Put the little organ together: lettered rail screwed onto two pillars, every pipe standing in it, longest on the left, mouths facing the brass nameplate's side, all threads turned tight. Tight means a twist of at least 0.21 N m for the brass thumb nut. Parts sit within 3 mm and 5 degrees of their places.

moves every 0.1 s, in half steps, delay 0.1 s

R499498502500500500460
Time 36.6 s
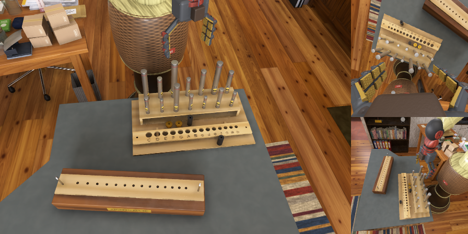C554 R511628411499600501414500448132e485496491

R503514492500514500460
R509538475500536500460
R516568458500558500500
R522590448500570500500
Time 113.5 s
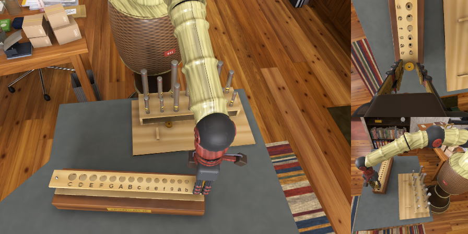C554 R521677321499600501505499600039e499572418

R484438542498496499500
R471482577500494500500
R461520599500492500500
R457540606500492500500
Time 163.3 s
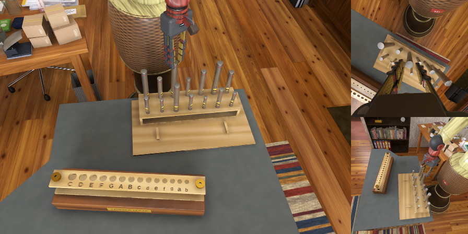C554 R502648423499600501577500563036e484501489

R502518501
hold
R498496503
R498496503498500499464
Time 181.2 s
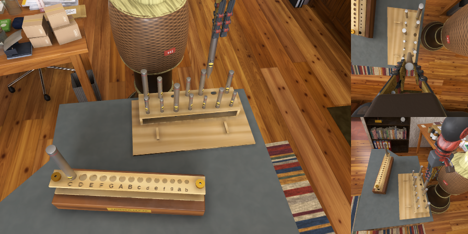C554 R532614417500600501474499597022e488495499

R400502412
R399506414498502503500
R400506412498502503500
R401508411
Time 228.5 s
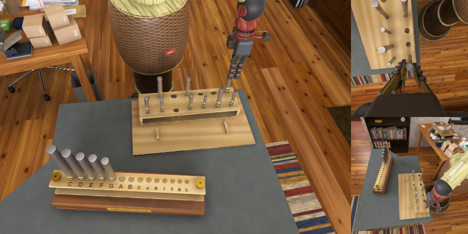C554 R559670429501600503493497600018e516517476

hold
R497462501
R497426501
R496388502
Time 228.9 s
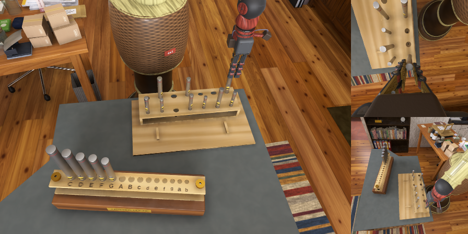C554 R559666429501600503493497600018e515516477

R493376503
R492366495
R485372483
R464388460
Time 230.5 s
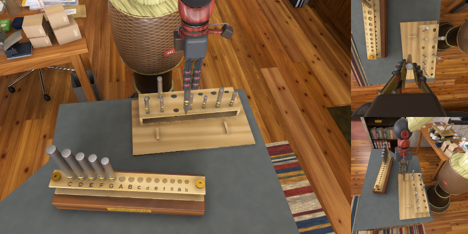C554 R512631379501600503489497599018e489509466

R411512406
R411512406499498502500
R410512405499496502500
R411512406496496502500
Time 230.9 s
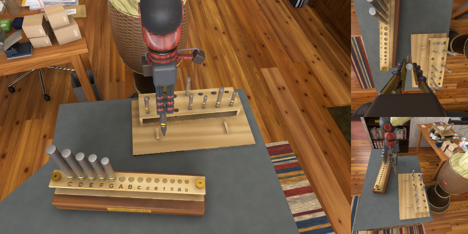C554 R492634356500600503487497599018e483518452

R413512407
R416510409496498502500
R420510414
R432508429497498501500
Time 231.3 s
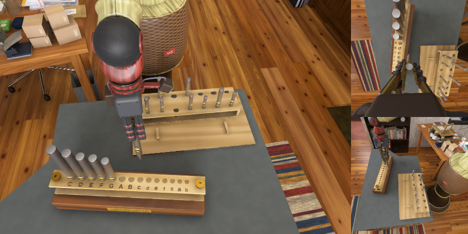C554 R476636339500600502485498599018e476530438

R445506445497498501500
R464502464
R478500478
hold
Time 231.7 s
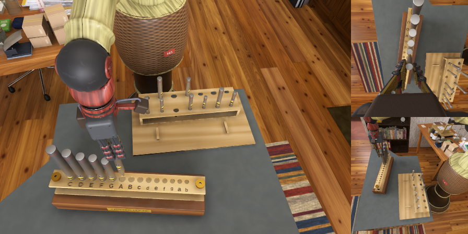C554 R464638326500600501484499599018e470541428

R498496499
hold
hold
hold
hold
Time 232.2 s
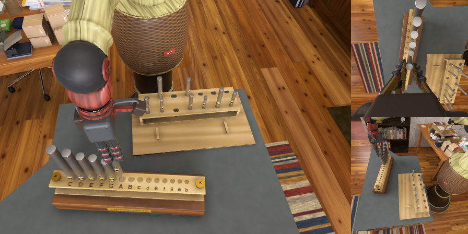C554 R463638325499600501484499599018e469543427

R503496507
hold
hold
hold
hold
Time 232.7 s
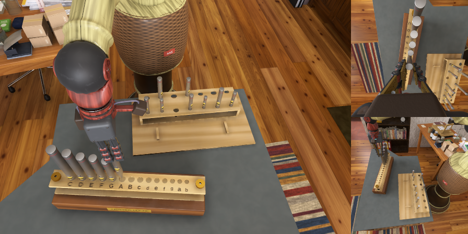C554 R464638325499600501484499599018e470543428

R502514504
R502532504
R501550506
R501552503
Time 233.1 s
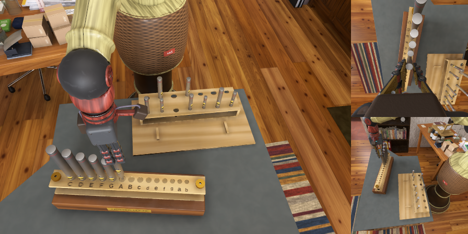C554 R464643325500600501484499599018e470544427

R501548503
R502540504
R502530504
R501522506
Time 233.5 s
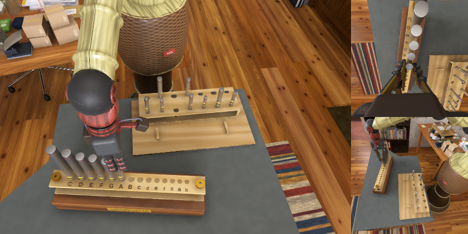C554 R464654325499600501484499599018e470549425

R501510503
hold
hold
hold
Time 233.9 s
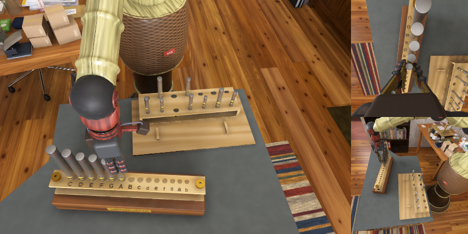C554 R464656325499600501484499599018e470550424

R501496506500500500513
hold
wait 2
R501496503
hold
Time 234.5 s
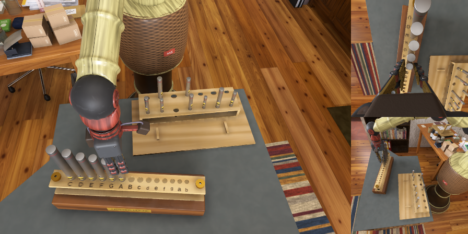C554 R464656325499600501484499599025e470550424

hold
hold
R499462504
R502428508500498500500
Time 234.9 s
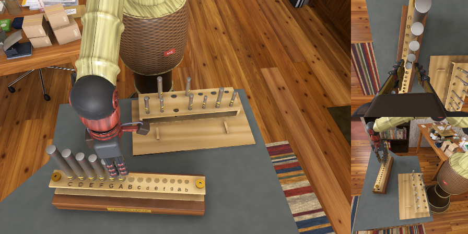C554 R464656325499600501484499599031e470550424

R507400526498492499500
R514408552500486500500
R520446583500476500500
R527494609502468501500
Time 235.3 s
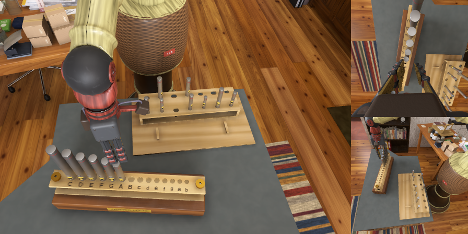C554 R465641330500600500479500598031e470538431

R528528621502464501500
R529532620502462501500
R529532620503462499500
R529532620503464499500
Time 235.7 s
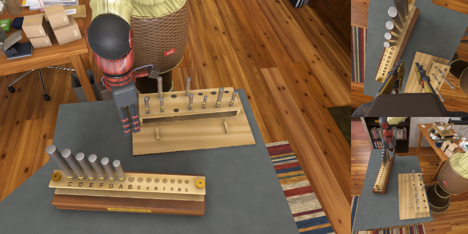C554 R471643353499600500456500590031e473523446

R529532620501464498500
R528532621501464498500
R528532621503464499500
R529532620502464501500
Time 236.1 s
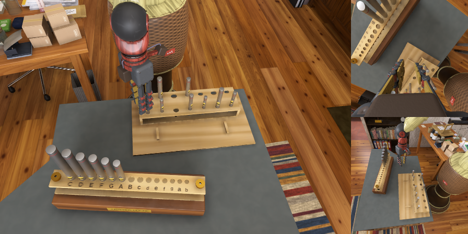C554 R477651377500600500434500575031e476515459

R529532620502462501500
R529532620501462498500
R527532616503464499500
R525530607503468499500e515486532
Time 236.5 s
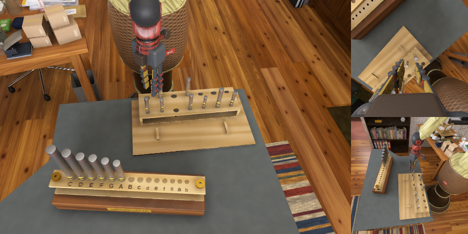C554 R483658401499600500416500555031e478510471

R522524591502472501500e512490525
R518518571501478498500e510492518
R512512551501486498500
R506506530501492498500
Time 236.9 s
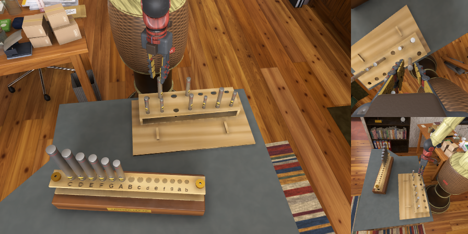C554 R487664420499600500407499537031e480507477

R502502516
R501498506500498500500
hold
R499496502
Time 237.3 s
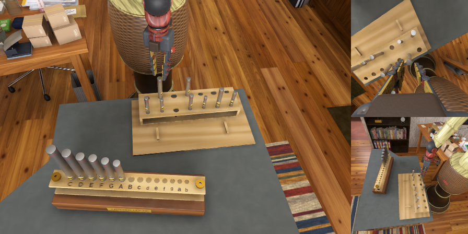C554 R488665424500600501406500533031e481507479

hold
hold
hold
R498496499
hold
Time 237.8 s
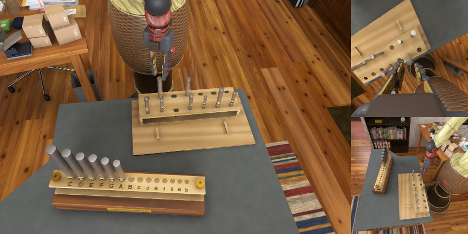C554 R488665424500600500406499533031e481507479

hold
hold
R499512502
R499528502
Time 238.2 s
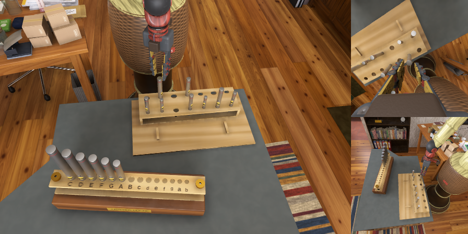C554 R488665423500600500406499533031e481507479

R499538502
R501534503
R499520504
hold
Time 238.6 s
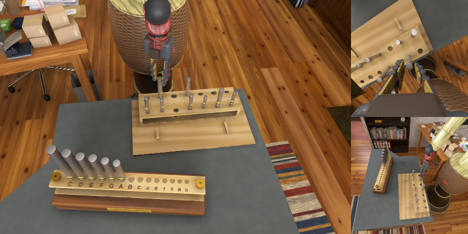C554 R488672423500600501406499533031e481511473

hold
R499496502500500500468
hold
hold
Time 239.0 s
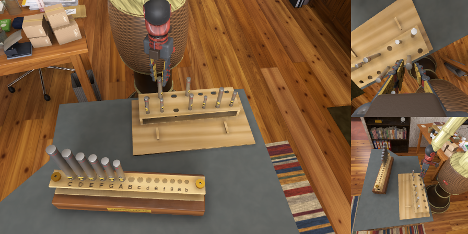C554 R488673424500600501406499533031e481511473

hold
hold
hold
hold
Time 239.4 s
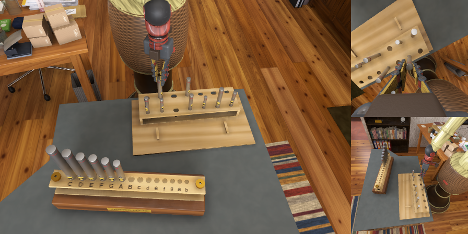C554 R488673423499600501406499533018e482511473

hold
hold
hold
hold
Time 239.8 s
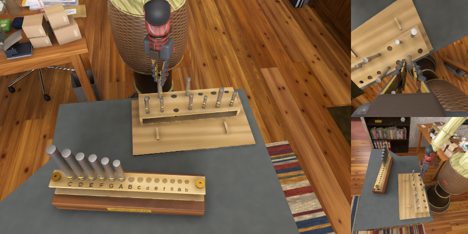C554 R488673423500600501406499533017e481511473

hold
R501462503
R499424502
R497388498500502500500
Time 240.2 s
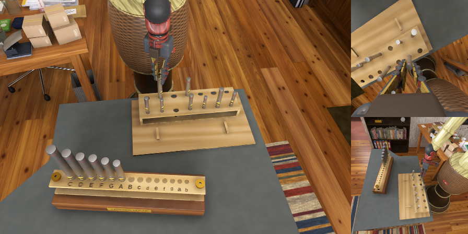C554 R488668423500600500406499533017e481510474

R495380489500506500500
R491396451502516501500
R485426414502526501500
R479458383503536499500
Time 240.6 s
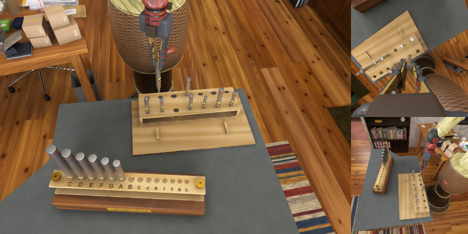C554 R487648420500600499407500538017e479501488

R475478371500540500500
R475486371500540500500
R475486374497540501500
R478484378497540501500
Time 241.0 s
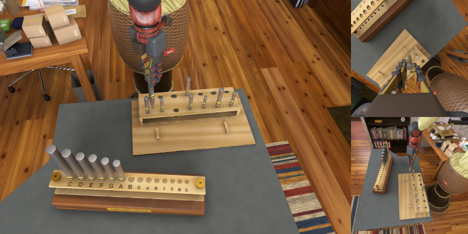C554 R482643391500600502423498563017e478505473

R478484378497540501500
R479486376497540501500
R478488373497540501500
R478488373496540502500
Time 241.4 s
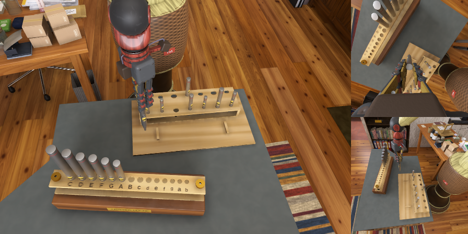C554 R477640365500600502444498583017e476515455

R479486376494540501500
R481484380496540499500
R481486387497538501500
R483492405497530501500
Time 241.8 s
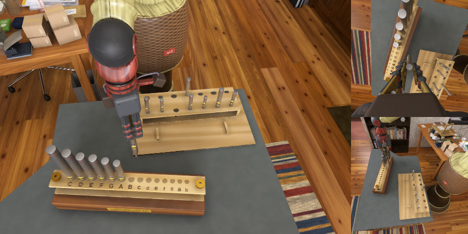C554 R473639342500600502466498594017e474529439

R488502427497524501500
R493508460497514501500
R497514486497506501500
R502508501
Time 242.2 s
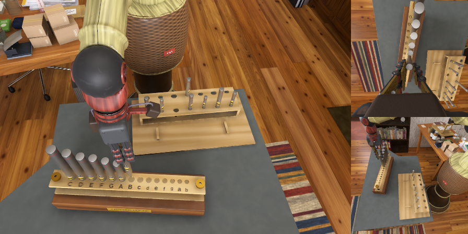C554 R470640325500600502484498599017e473543427

hold
hold
hold
hold
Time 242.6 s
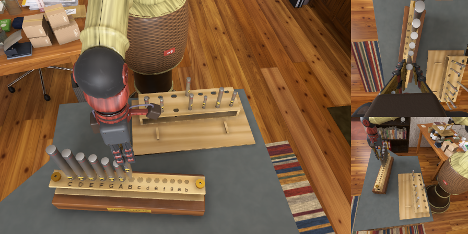C554 R470641325500600501484499599017e473543427

hold
hold
R503494507
hold
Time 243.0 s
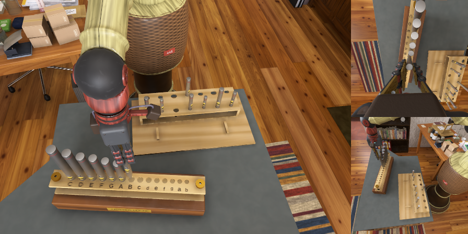C554 R470641325500600501484499599017e473543427

R501496506
hold
hold
R501512503
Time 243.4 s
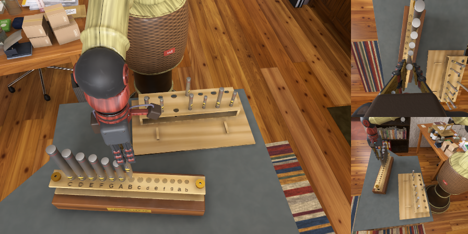C554 R471641325500600501484499599017e473543427

R501530503
R499550504
R501556503
R501552506
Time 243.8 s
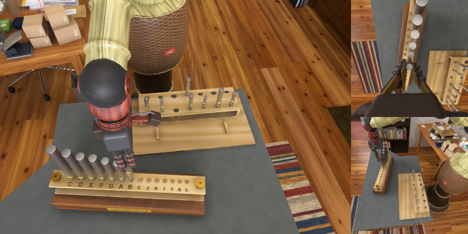C554 R470649325500600501484499599017e473546426

R502540504
R501528503
R499522504
R499512504
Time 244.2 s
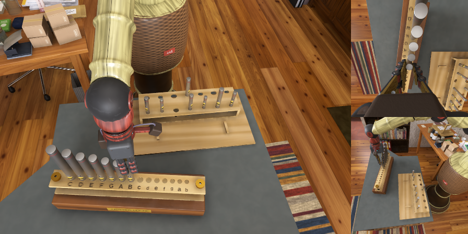C554 R471658325499600501484499599017e473550424

hold
hold
R502496504500500500513
hold
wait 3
